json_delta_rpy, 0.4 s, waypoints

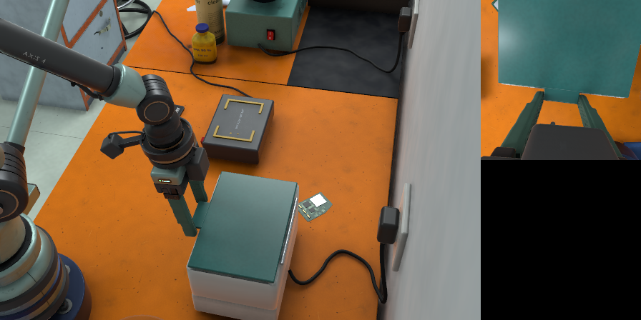R 232 149 891, 10 7 -99, 2 -100 -6, 50. Camera 462 -348 1567, -20 66 -72, 97 24 -5

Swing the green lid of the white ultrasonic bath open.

{"arm": {"position": {"x": 9.6, "y": 0.2, "z": 50.9}, "rotation": {"roll": 0.2, "pitch": -0.5, "yaw": -0.1}, "grip": 0.59}}
